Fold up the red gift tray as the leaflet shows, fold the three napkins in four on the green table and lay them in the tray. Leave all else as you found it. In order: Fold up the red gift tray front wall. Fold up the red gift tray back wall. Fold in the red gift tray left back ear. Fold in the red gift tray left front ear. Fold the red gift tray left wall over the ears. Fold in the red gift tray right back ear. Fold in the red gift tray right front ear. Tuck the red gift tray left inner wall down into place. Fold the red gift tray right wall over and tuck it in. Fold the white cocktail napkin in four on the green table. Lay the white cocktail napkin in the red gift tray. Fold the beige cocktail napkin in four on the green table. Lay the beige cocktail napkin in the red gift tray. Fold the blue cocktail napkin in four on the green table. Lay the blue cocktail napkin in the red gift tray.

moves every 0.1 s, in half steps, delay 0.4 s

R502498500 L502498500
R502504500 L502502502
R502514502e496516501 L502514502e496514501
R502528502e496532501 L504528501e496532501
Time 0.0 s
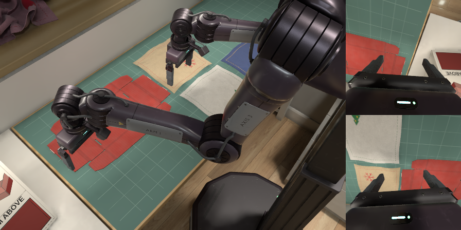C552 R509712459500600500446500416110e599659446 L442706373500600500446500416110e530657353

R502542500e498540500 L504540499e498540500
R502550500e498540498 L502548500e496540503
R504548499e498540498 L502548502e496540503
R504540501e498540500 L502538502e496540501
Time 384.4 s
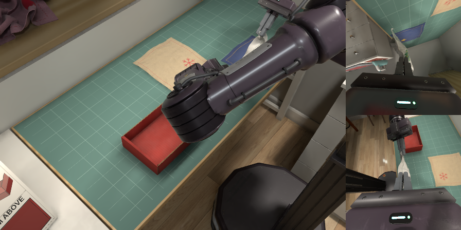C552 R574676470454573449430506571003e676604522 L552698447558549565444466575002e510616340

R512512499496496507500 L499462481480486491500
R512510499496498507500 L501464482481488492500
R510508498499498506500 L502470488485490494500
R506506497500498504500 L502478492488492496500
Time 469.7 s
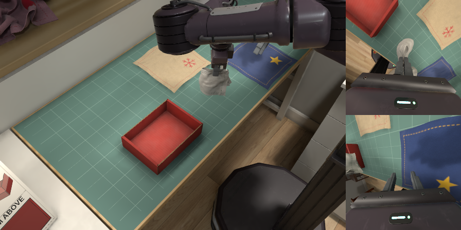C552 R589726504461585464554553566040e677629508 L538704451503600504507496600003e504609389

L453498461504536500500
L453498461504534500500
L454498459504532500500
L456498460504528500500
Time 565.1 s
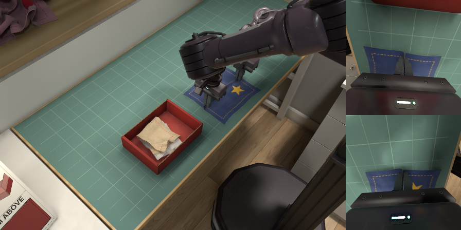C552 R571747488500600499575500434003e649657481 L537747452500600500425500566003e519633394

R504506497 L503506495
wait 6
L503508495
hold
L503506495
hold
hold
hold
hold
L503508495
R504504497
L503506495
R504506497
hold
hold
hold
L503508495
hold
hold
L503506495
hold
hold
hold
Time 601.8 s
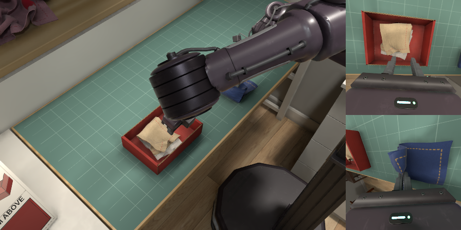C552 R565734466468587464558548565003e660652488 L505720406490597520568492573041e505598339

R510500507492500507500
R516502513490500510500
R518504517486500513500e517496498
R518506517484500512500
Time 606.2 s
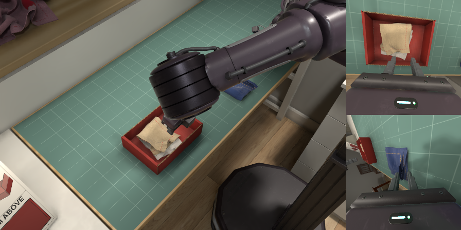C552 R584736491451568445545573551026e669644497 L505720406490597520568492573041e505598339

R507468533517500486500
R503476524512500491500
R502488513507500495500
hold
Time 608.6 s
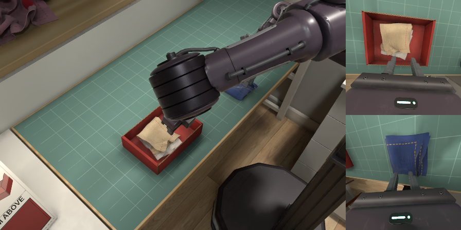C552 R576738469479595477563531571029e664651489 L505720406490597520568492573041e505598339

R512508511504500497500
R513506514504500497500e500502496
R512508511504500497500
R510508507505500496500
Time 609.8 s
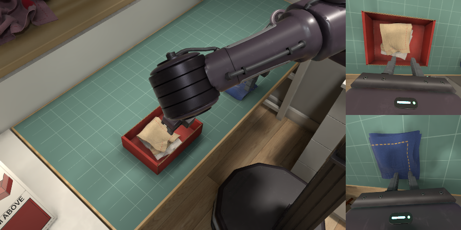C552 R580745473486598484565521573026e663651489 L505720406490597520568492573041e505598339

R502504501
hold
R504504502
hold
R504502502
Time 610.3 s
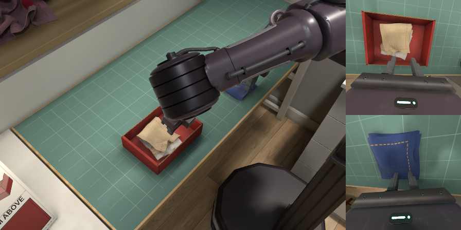C552 R579745473486598485565521573025e662651488 L505720406490597520568492573041e505598339

R504498502
R504492502499500502500
R504482502
R504474502496500503500
R505468507494500506500
R508462518491500509505
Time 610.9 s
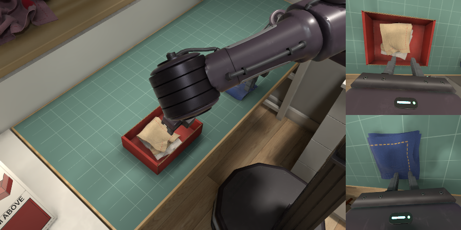C552 R580745473486598485565521573026e663651489 L505720406490597520568492573041e505598339

R515460535487500511500
R517460548483500514507
R519464553483500516500
R517470552483500514503
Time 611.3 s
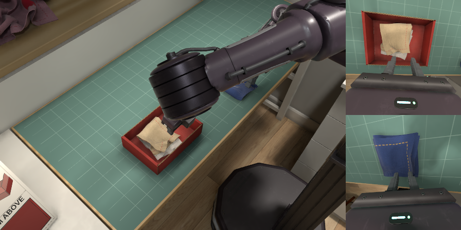C552 R580739475483597481564525572026e667649491 L505720406490597520568492573041e505598339

R517476552487500511500
R515480556490500510503
R515482556491500509500
R515486553492500507500
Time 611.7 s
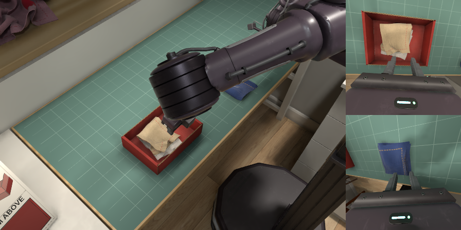C552 R583731484474592472561539569033e672644495 L505720406490597520568492573041e505598339

R512490545493500505500
R510494532495500504500
R507498517
hold
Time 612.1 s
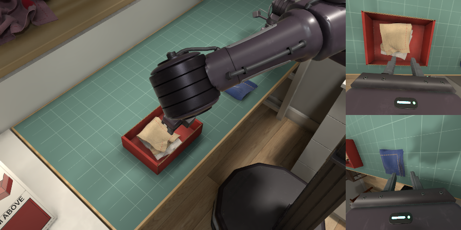C552 R587726498466587463558550565039e675638501 L505720406490597520568492573041e505598339

hold
hold
R505498503 L517496511499506502500
R511496506 L533494527497514501500e495516518
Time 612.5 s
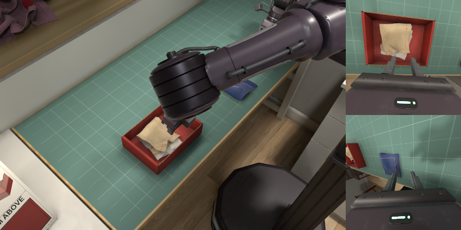C552 R588725504464584460556554563039e675637502 L505720406490597520568492573041e505598339

R515492510 L550492543496522500500
R518490512e507498499 L563492552495528502503
R521492511 L566492556494532503500
R521492511 L565494553495532502500
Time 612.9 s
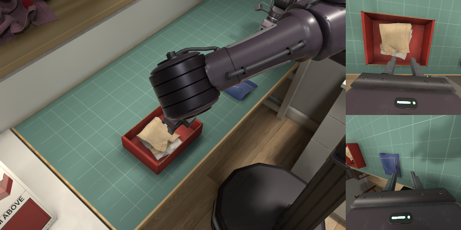C552 R589725504464585460556553563039e675637502 L508720408490598520570493571041e505599340

R520490513 L563496552496532503500
R518490512 L559498550496532503500
R519490510 L559500547495532502500
R519490510 L555500545495532502500e500512584
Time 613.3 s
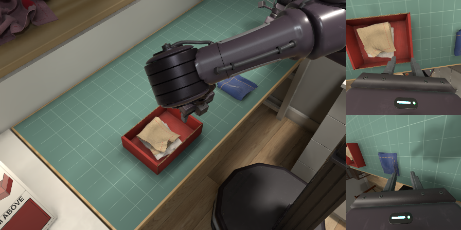C552 R592723507464585461556553563039e677636502 L519719418493598518582496556041e502603350

R519492510 L553502544496534503500
R519492510 L554506543496536503503
R519490510 L553510540496536503500
R519490510 L552512539496536503500
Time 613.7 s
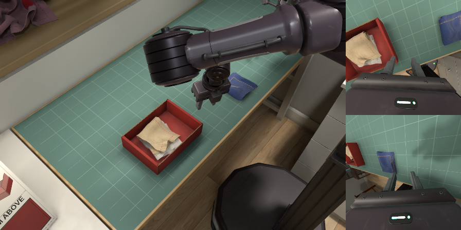C552 R596722510464585461556553563039e680633503 L532718430495599516594499534044e501607366

R514492508 L551514536496536503500
R510494503 L550516538497536501500
R506496501 L546516536497534501500
L545518535496534503500
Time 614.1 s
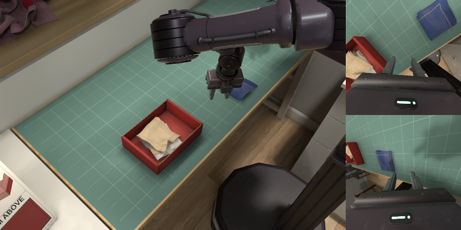C552 R600720513464585460556553563039e682630504 L544720440497599513600502508044e503610383

L544520533496532503500
L544520533496530503500
L541518533496528503500
L538518534496526503500
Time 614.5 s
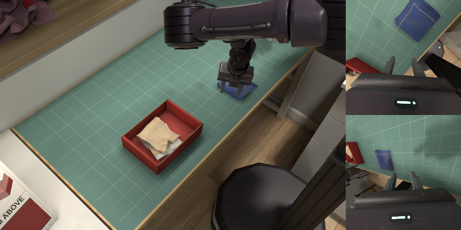C552 R603719515464585460556553563039e683629504 L555723449499599511598503480047e509614398

L538522534496526503500
L538524534495526504500
L538526534495524504500
L535526532496520503500
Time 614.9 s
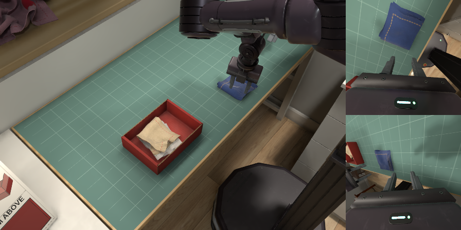C552 R603719515464585460556553563039e683629505 L566729458499600507589504455047e520618414

L524528522499516502500
L512528511499510502500e534528505
L505530503e525532495
L501530498e518528492
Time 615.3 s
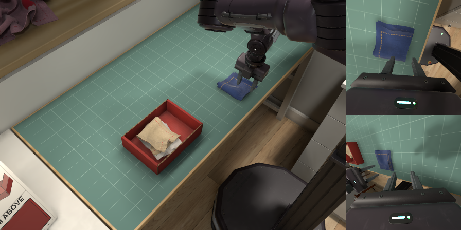C552 R603719515464585460556553563039e683629505 L574734465498600504580504440047e530621422

L499526497e515524490
L499518497e511518492
L499508497e506510497
hold
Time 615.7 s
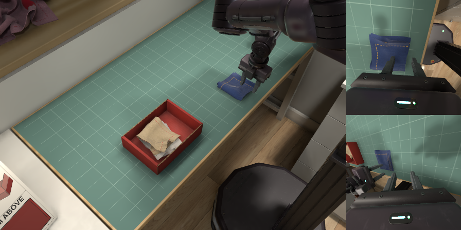C552 R603719515464585460556553563039e683629505 L577741469497600502575504433047e538626424

hold
hold
hold
R500498496 L500498496
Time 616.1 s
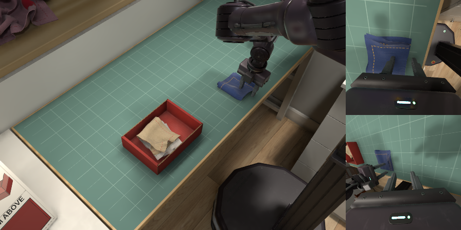C552 R603719515464585460556553563039e683629505 L577745469497600503575504434047e540630422

R498498495
L500500496
hold
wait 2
L499500497
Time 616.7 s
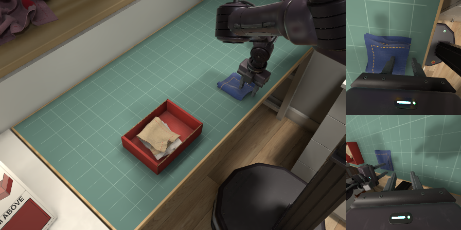C552 R602719514464585460556553563039e683629504 L577745469497600503575504434047e540630422

L499504497
L501508498
L501508498
L499508497
L499508497
L498508499500500500497
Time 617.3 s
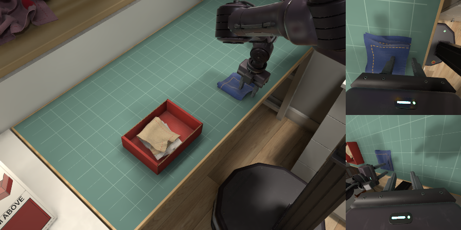C552 R602719514464585460556553563039e683629504 L577746469497600503575504434047e540630422

hold
L495508502502500501492
L494506503
L495506502502500501493
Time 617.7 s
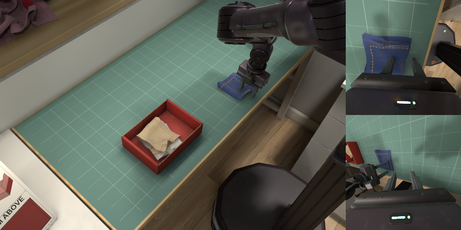C552 R603719514464585460556553563039e683629504 L577747469497600503575504434046e541631422

L495506502
L496506500502500501494
L495506502503500504500
L496506500503500504492
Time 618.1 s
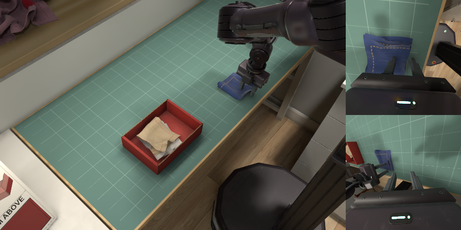C552 R603719514464585460556553563039e683629504 L577747469497600503575504434039e541631422

L492506502
L492506502502500501495
L491506504504500502500
L492508502504500502492
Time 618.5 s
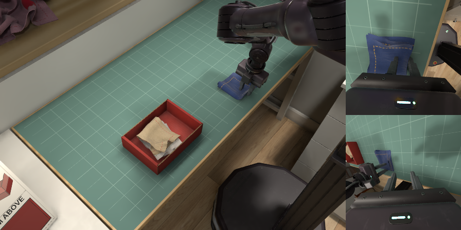C552 R602719514464585460556553563039e683629504 L576747470495600504574506434023e541631422

L489506503
L488506505501500503493
L486506506499500502494
L486508504
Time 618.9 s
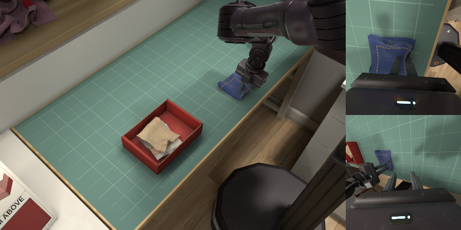C552 R603719514464585460556553563039e683629505 L575747471494600506574508433014e541630422

hold
L490506502502498501500
hold
hold
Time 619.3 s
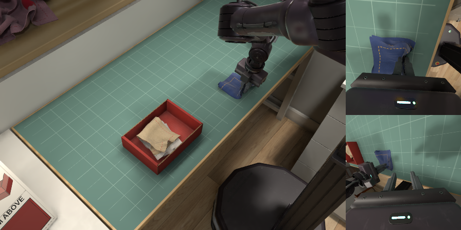C552 R603719514464585460556553563039e683629505 L574746472494600505574508433008e541630423

L494506499
hold
hold
hold
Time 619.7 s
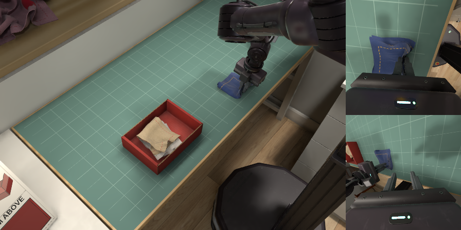C552 R603719514464585460556553563039e683629505 L574746472494600506574508434008e541630423

hold
Le506510494
hold
hold
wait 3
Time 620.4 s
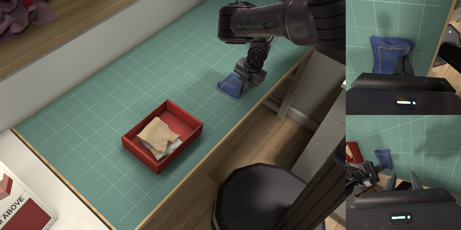C552 R603719514464585460556553563039e683629505 L574746472494600506574508434007e541631422

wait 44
Le503510495
hold
hold
hold
L495504497
hold
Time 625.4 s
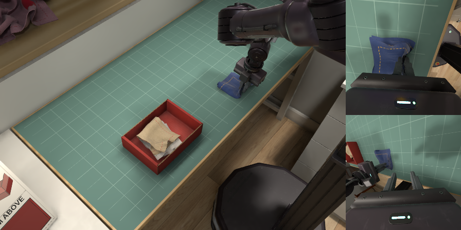C552 R603719514464585460556553563039e683629505 L574746473494600506574508434007e541632421

L495502497
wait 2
L495500497
hold
L497500496
hold
